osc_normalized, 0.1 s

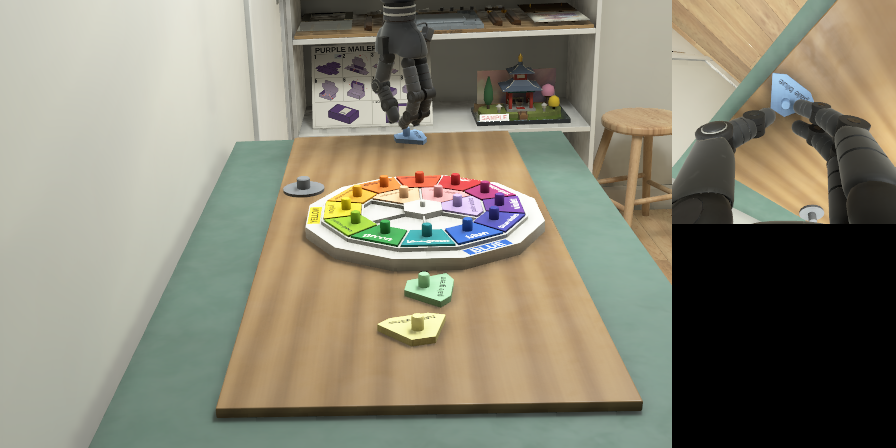R 842 -482 65, 0 -1 -100, -88 47 0, 22, tips 0 -23 177, 15 22 179, -15 22 178. Base. Camera 265 1133 510, 38 -85 -36, -92 -39 -4

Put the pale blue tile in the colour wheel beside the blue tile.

[0.001, 0.001, -0.040, 0.007, -0.003, 0.000, 0.81, 0.000, 0.012, 0.000, 0.000, -0.014, -0.006, 0.000, -0.009, 0.000, 0.000, 0.000, 0.000]
